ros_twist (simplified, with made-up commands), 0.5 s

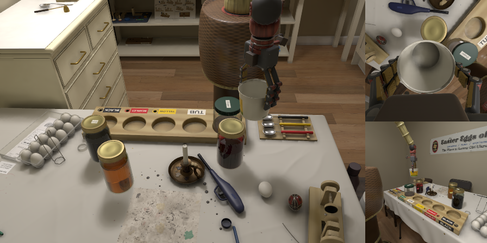R 585 -161 278, 0 0 -100, -93 -36 0, 106. Camera 1325 -535 837, -77 14 -63, 22 97 -6

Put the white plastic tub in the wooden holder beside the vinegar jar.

twist: {linear: {x: -0.179, y: -0.142, z: 0.018}, angular: {x: 0.00, y: 0.00, z: 0.00}}
gripper: {position: 0.106}
